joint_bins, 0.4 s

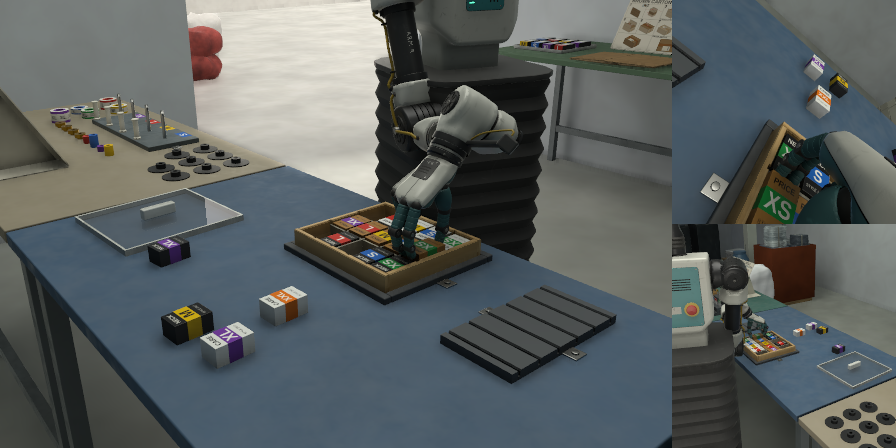R joints 12 -5 96 -39 -92 64, 443 -300 52, -1 0 -100, 34 -94 0, 55, tips 14 11 124, 24 81 125, 6 81 125, -10 43 56, -22 42 51. Torso joints 421. Base. Camera 1361 -738 499, -88 28 -38, 31 95 -2

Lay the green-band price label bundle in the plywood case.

129 128 129 128 127 127 142 127 115 129 128 135 128 128 134 129 128 128 128 128 128 128 128 128 128 128
